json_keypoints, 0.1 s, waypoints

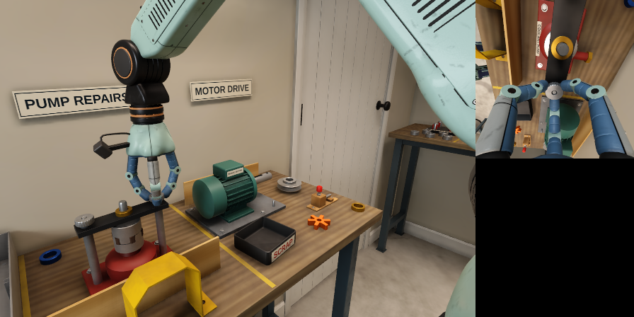R 478 174 150, 0 1 -100, 96 -29 0, 23, tips 0 -20 146, 17 9 146, -17 9 145. Base. Camera -28 329 390, 77 -55 -31, -58 -81 -2
{"arm": {"points": [477.5, 173.1, 270.2, 457.1, 180.7, 150.2, 498.1, 168.0, 150.1], "thumb": [0.0, -20.1, 145.8], "index": [16.6, 9.3, 145.5], "middle": [-17.0, 9.4, 145.5]}, "base": [0.0, 0.0, 0.000]}

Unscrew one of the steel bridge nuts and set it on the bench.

{"arm": {"points": [476.9, 172.2, 271.2, 463.1, 170.2, 151.1, 491.5, 176.3, 151.3], "thumb": [0.0, -4.3, 138.2], "index": [-2.2, -1.3, 134.4], "middle": [2.8, -1.8, 133.8]}, "base": [-0.1, 0.6, 0.000]}
